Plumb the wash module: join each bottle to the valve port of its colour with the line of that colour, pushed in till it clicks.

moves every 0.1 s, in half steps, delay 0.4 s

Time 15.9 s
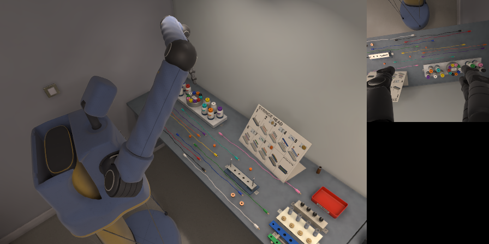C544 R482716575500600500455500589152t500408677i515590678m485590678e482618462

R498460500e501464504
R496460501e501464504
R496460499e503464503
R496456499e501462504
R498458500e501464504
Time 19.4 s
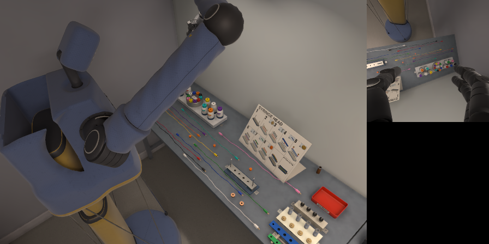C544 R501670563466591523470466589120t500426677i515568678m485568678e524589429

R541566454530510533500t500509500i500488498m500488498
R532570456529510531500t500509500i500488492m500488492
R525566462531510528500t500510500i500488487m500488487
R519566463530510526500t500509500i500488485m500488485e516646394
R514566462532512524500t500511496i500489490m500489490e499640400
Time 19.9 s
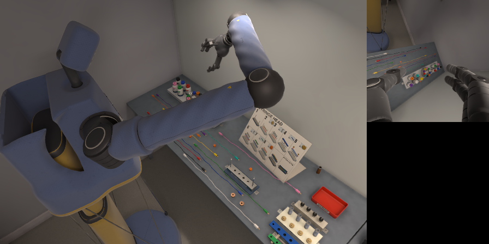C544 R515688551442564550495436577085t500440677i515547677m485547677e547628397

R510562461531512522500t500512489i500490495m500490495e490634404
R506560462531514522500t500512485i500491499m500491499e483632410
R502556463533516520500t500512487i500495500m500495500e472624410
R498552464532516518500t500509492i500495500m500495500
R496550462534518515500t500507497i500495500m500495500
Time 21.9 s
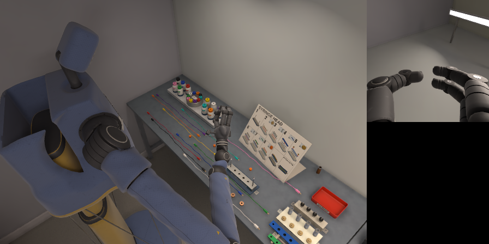C544 R528730497523451584535423446019t500479658i515520660m485520660e509735321

R528546404498560519500e440560499
R524552405494556520500e443554502
R521554407492554522500e446552504
R517554410491550523500e448548505
R510548424490540521500
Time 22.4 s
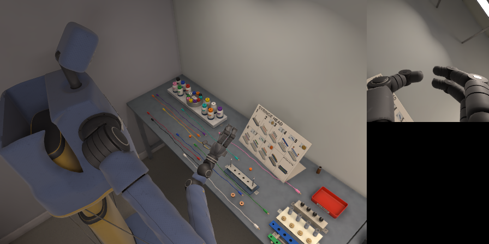C544 R537740472566456561514427433019t500478659i515520660m485520660e493750317

R505542438492534518500e443544500
R505540440492532518500e418554497
R501544436490530521500e402556492
R498546433489530523500e396554494
R497552429487530525500e389552499
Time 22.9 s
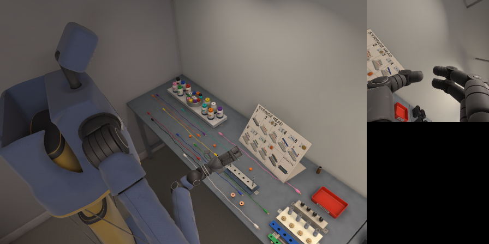C544 R543755448591475533502422437019t500478659i515520660m485520660e479760316

R495560421484532530500e380552505
R492566414483532534500e375552511
R489566410482530539500e371550518
R487566411482526541500e359552528
R486558415484520540500e357548541
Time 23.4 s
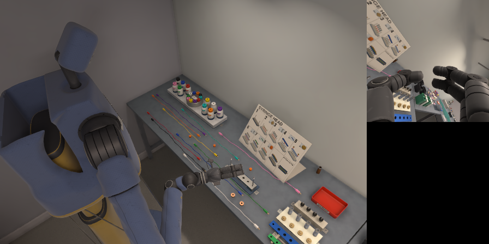C544 R543770427600500509505416446019t500478659i515520660m485520660e450774314

R488552415485518542500e359548557
R490546408483512545500e372542569
R493540401481506547500e400536569
R498522388482500549500e428530563
R503504381484494548500e466522550
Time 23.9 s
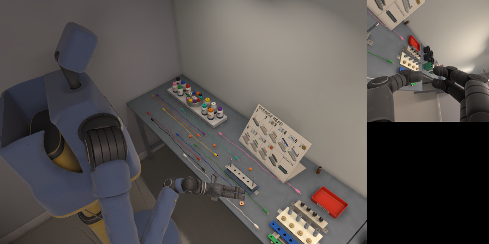C544 R540788402592536486527414457019t500478659i515520660m485520660e414786322

R500490387487488542500e507496496
R497478400487486534500e508490478
R493474420489490525500e489508517
R489478439492492518500e491512526
R491484467494496510500e502506510
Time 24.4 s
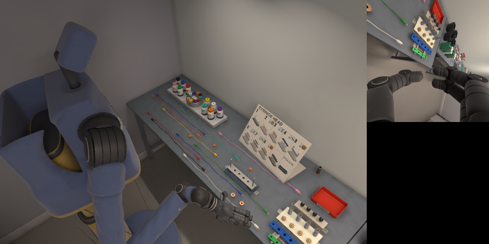C544 R540793372570568481563427472019t500478659i515520660m485520660e399791332

Re505502503
hold
hold
hold
R497494505500500500500
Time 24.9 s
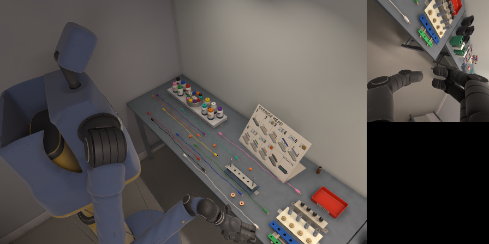C544 R538790358561577481574436481019t500478659i515520660m485520660e398792333

R497494505 B500502502
B498507508
B496515517
B493524527
B490532536
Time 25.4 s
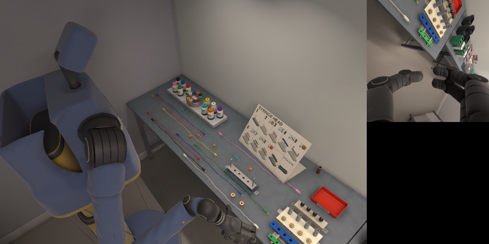C544 R538790358561577481574436481019t500478659i515520660m485520660e398791332

B488539545
B486546553
B484552559
B482558565
B480561569
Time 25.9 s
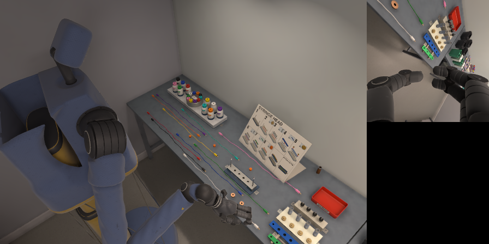C544 R536790388563577488576436490019t500478659i515520660m485520660e400790345

B479563573
B478565575
B478567576
B479566575
B479565574
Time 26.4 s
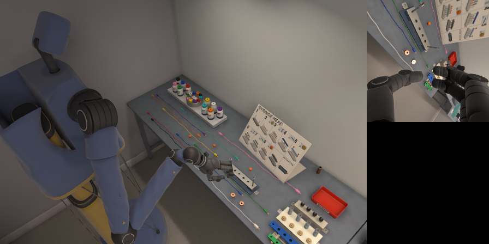C544 R520790453564577504576436509019t500478659i515520660m485520660e398790378

B479562571
B481558566
B483554562
B485548555
B487542548
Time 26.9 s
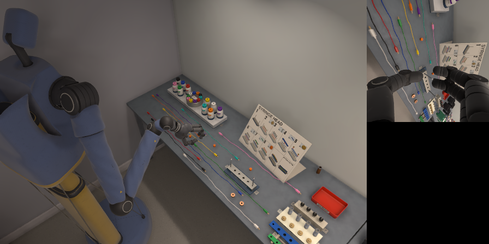C544 R483790519561577521571436530019t500478659i515520660m485520660e387791413

R498496500 B490534539
B492527530
B494519520
B497510511
hold
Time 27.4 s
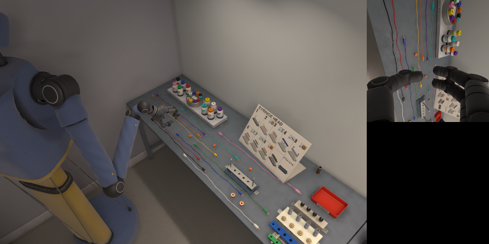C544 R447790557555577533563436543019t500478659i515520660m485520660e372792436

hold
hold
hold
hold
hold
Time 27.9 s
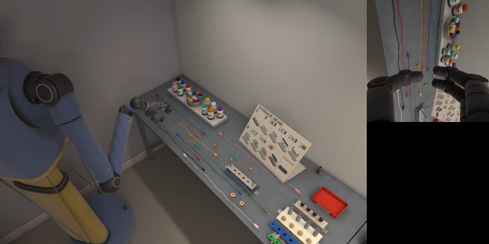C544 R439790564554577535562436545019t500478659i515520660m485520660e368792440

hold
hold
R506498489498500502500
R516502472495500507500
R534510450490500512500
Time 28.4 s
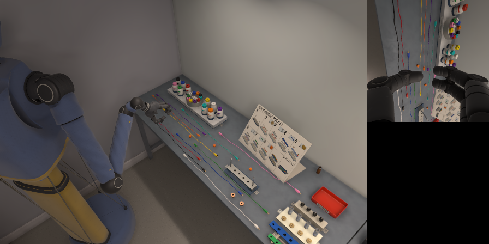C544 R438790564554577535562436545019t500478659i515520660m485520660e369791439

R554516427487500515500e479518537
R565526412486500519500e503508524
R572530405484500522500e526496507
R572534405482500522500
R572536405482500522500
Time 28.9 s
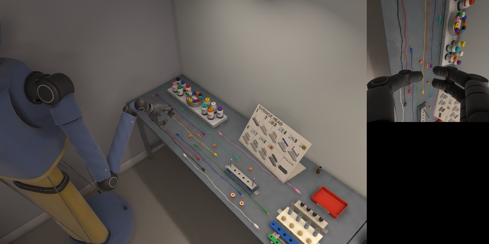C544 R446792554547583531566444550019t500478659i515520660m485520660e359797448

R568540408482500520500
R568544410484500520500e525496513
R568546410484500520500e497518560
R565552414484500520500e483530592
R560560419486500519500e498520578
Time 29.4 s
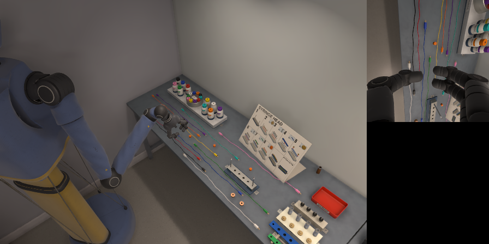C544 R465803529528594519575466557019t500478659i515520660m485520660e366796449

R559566422485500517500e524502544
R554570427486500513500
R547572435488500511500
R535564452491500508500
R520556471493500506500
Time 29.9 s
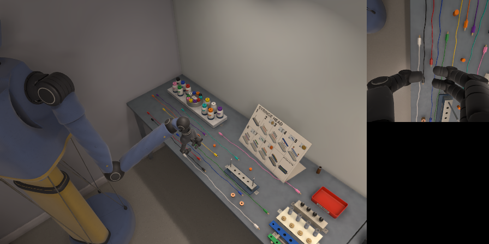C544 R483819505508599507579489560019t500478659i515520660m485520660e367800465

R509542486
R503528495
R500512498
hold
hold
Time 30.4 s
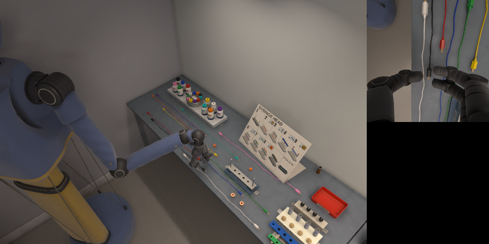C544 R492837494499600501579500561019t500478659i515520660m485520660e372799469

hold
hold
hold
hold
R498494498
hold
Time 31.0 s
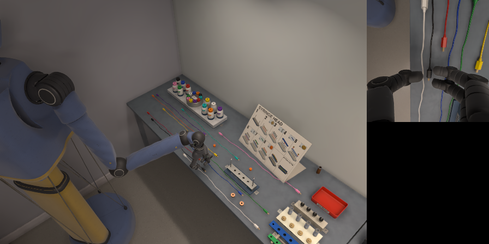C544 R492838494500600500579500561019t500478659i515520660m485520660e371799470

hold
R496496499
hold
R498498498
R500512502
R503528505
R501538506498502500500
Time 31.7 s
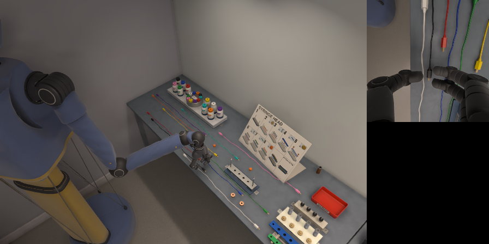C544 R492838494500600500579500561019t500478659i515520660m485520660e371799470

R501536504
R500528500
R498516498
R498506498
hold
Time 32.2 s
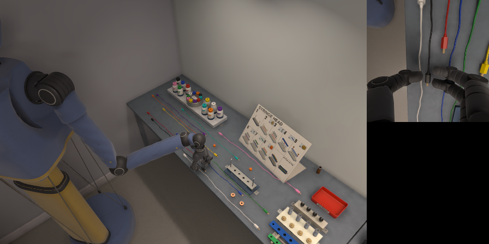C544 R492846495499600499580501560019t500478659i515520660m485520660e370800474

Rt500503500i500497500m500497500
Rt500505500i500495500m500495500
hold
Rt500503500i500495500m500495500
Rt500503500i500495500m500495500
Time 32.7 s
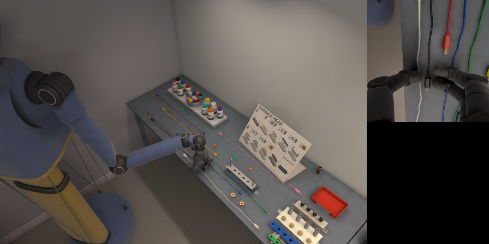C544 R492848495500600499580501560017t500479658i515519660m485519660e369801476

Ri500495500m500495500
Rt500498500i500495500m500501500
Rt500498500i500495500m500501500
Ri500495500
Ri500495500
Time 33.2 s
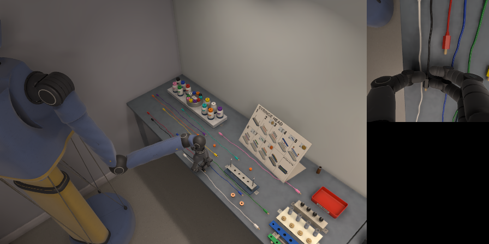C544 R492848495500600499580501560005t500484658i515512660m485513660e369801476

Rt500500501i500500499m500499500
Rt500508497i500495497m500493497
Rt500516492i500489493m500487493
Rt500521486i500484489m500482489
Rt500521486m500481490
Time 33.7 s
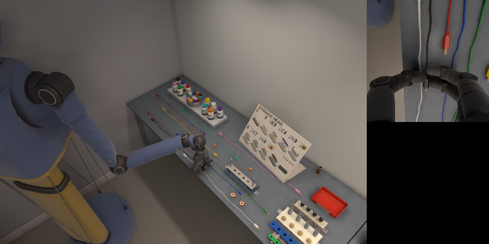C544 R493848495500600499580501560004t500483658i515505660m485514660e369801476

Rt500521485i500487491
Rt500522485
Ri500486491
Rm500481491
hold
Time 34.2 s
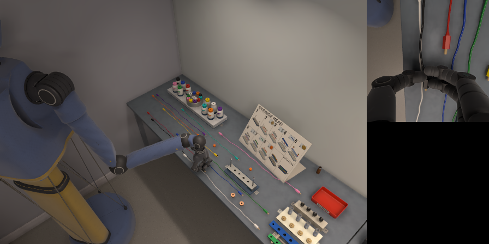C544 R492848495500600499580501560000t500486659i515501658m485512658e369801476

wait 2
R498496500
R497482507502502500500
R498466517503504497500e511496494
R496448540504510491500t500523483i500485490m500480490e509496494
R496436566505516487500
R494436585507522484500
R494440595509524484500
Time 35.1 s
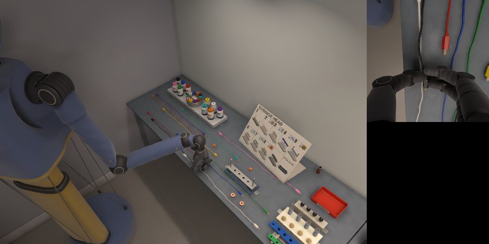C544 R492846496500600500580500559000t500486659i515501659m485511659e370800475

R495444601511526483500
R496448603513526483500
R496452603514526481500
R496452603516528480500e506502538
R495452608519528482500
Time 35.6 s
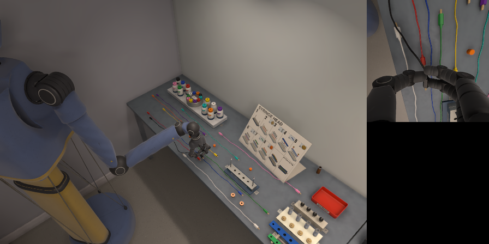C544 R492829520516599505590484541000t500486660i515501659m485511660e371800475

R495456608519526482500
R495458608519526482500
R496458605521526481500
R496458605522526481500
R495460608524526480500
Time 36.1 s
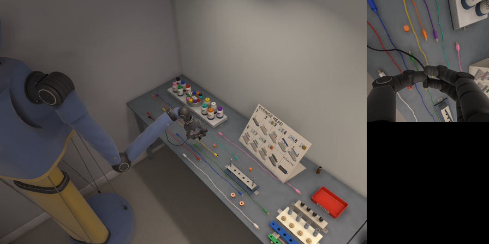C544 R491819546533594511593466516000t500486660i515501659m485511660e373800482

R495462610524526480500e426510659
R495462610527526482500e400504679
R495464608529526482500e396496651
R497466607528526480500e400488626
R498468607530524479500e401482618
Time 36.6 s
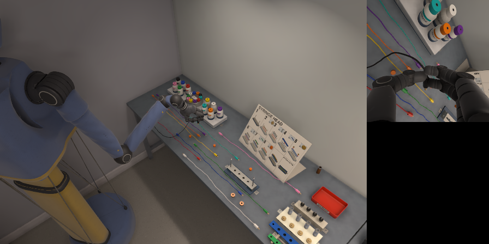C544 R492809576552584518586450485000t500486660i515501659m485511660e366802507

R497470607535522480500e410478603
R498474605537522480500
R500476604537522480500
R500480604539520479500
R500484604542518479500
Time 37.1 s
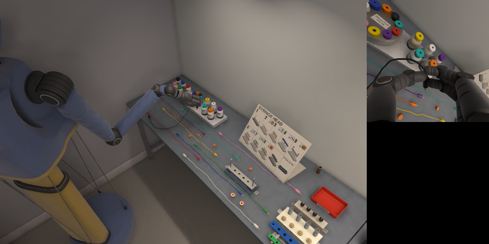C544 R492800606569569524570447452000t500486660i515501659m485511660e342798541

R501490600544516478500
R504494593545514480500
R507506589545512480500
R508516582545510480500
R506536564541508483500
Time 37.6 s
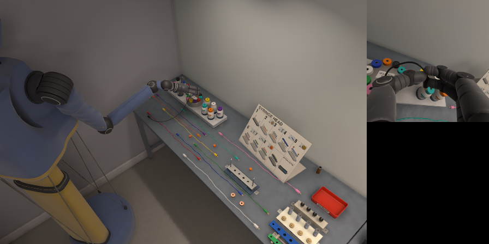C544 R494795634584546529549459423000t500486660i515501659m485511660e329792557

R506550548536504486500
R504558526526502488500
R502556508515500493500
R500544500
R500526498
